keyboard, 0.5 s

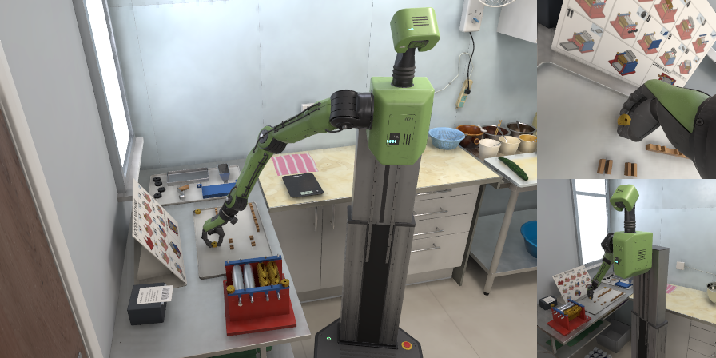R -261 1105 1440, 0 100 0, -100 0 5, 18, tips 15 28 124, 23 61 125, 6 61 125, -10 41 58. Base. Camera 1973, -2 49 87, 100 3 0

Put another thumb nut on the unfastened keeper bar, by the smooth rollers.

> a4 r38 s48 i1 e5 j6 x15 ring 0 1 -1
